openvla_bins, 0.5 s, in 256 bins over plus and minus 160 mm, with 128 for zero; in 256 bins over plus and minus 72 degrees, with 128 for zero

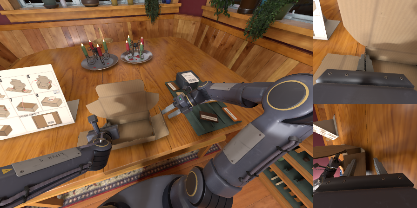R 57 52 609, -79 51 35, 58 41 71, 54. L -232 103 556, -26 -20 94, 95 -22 22, 2. Base. Head -17 46. Camera 1298, 0 -69 -72

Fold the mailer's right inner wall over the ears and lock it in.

84 124 107 137 144 117 125 128 128 128 128 128 128 0 128 128 128 128 128
